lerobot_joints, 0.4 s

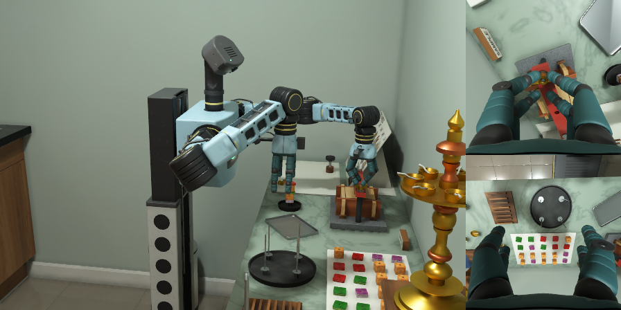R joints 134 84 -99 125 -64 115 137, 320 -328 294, 0 0 -100, 0 100 0, 112, tips 19 -66 131, 19 66 131, -19 66 131, -19 -66 131. L joints 93 14 -84 68 -90 98 -145, 547 51 178, 0 0 -100, -95 32 0, 8, tips 18 12 131, 19 -12 131, -19 -12 131, -19 12 131. Torso joints 651. Base. Camera 441 -1689 776, -18 94 -29, 98 19 0
{"right_j1.pos": 134.0, "right_j2.pos": 84.2, "right_j3.pos": -98.8, "right_j4.pos": 125.5, "right_j5.pos": -64.5, "right_j6.pos": 115.2, "right_j7.pos": 136.7, "right_grip.pos": 100, "right_thumb_x.pos": 18.6, "right_thumb_y.pos": -65.9, "right_thumb_z.pos": 131.1, "right_index_x.pos": 18.6, "right_index_y.pos": 65.7, "right_index_z.pos": 131.2, "right_middle_x.pos": -18.6, "right_middle_y.pos": 65.7, "right_middle_z.pos": 131.2, "right_ring_x.pos": -18.6, "right_ring_y.pos": -65.7, "right_ring_z.pos": 131.2, "left_j1.pos": 93.5, "left_j2.pos": 14.4, "left_j3.pos": -83.9, "left_j4.pos": 67.6, "left_j5.pos": -89.8, "left_j6.pos": 97.7, "left_j7.pos": -145.4, "left_grip.pos": 7, "left_thumb_x.pos": 18.3, "left_thumb_y.pos": 12.3, "left_thumb_z.pos": 131.0, "left_index_x.pos": 18.6, "left_index_y.pos": -12.0, "left_index_z.pos": 130.6, "left_middle_x.pos": -18.6, "left_middle_y.pos": -12.3, "left_middle_z.pos": 131.3, "left_ring_x.pos": -18.6, "left_ring_y.pos": 12.3, "left_ring_z.pos": 131.0, "t1.pos": 651.4, "forward.pos": 0.0, "left.pos": 0.0, "turn_left.pos": 0.0}

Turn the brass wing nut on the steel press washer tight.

{"right_j1.pos": 134.0, "right_j2.pos": 84.2, "right_j3.pos": -98.8, "right_j4.pos": 125.5, "right_j5.pos": -64.5, "right_j6.pos": 115.2, "right_j7.pos": 136.7, "right_grip.pos": 100, "right_thumb_x.pos": 18.6, "right_thumb_y.pos": -65.8, "right_thumb_z.pos": 131.2, "right_index_x.pos": 18.6, "right_index_y.pos": 65.7, "right_index_z.pos": 131.2, "right_middle_x.pos": -18.6, "right_middle_y.pos": 65.7, "right_middle_z.pos": 131.2, "right_ring_x.pos": -18.6, "right_ring_y.pos": -65.7, "right_ring_z.pos": 131.2, "left_j1.pos": 94.0, "left_j2.pos": 14.3, "left_j3.pos": -83.6, "left_j4.pos": 67.3, "left_j5.pos": -89.4, "left_j6.pos": 98.0, "left_j7.pos": -84.2, "left_grip.pos": 8, "left_thumb_x.pos": 18.0, "left_thumb_y.pos": 12.0, "left_thumb_z.pos": 131.0, "left_index_x.pos": 18.6, "left_index_y.pos": -11.2, "left_index_z.pos": 130.5, "left_middle_x.pos": -18.6, "left_middle_y.pos": -12.1, "left_middle_z.pos": 131.3, "left_ring_x.pos": -18.6, "left_ring_y.pos": 12.4, "left_ring_z.pos": 130.9, "t1.pos": 651.4, "forward.pos": 0.0, "left.pos": 0.1, "turn_left.pos": 0.0}
